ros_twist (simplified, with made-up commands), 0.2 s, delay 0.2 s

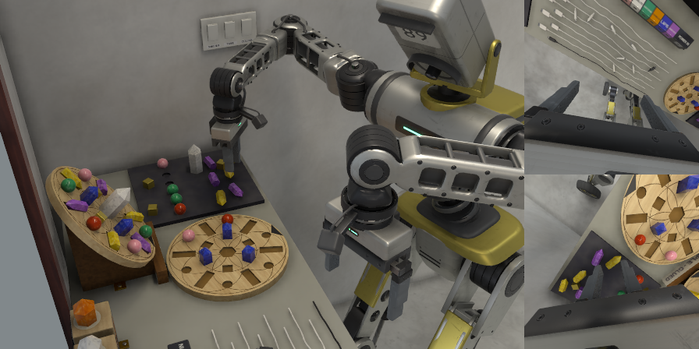R 271 -408 940, 0 1 -100, 83 56 0, 33. L 470 210 1130, 0 0 -100, 0 -100 0, 110. Base. Camera 931 624 1728, -49 -67 -56, -80 60 -3

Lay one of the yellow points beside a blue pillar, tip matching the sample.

right_twist: {linear: {x: -0.049, y: -0.103, z: -0.023}, angular: {x: 0.01, y: 0.00, z: -0.75}}
right_gripper: {position: 0.033}
left_twist: {linear: {x: 0.000, y: 0.000, z: 0.000}, angular: {x: 0.00, y: 0.00, z: 0.00}}
left_gripper: {position: 0.110}
cmd_vel: {linear: {x: 0.000, y: 0.000}, angular: {z: 0.00}}
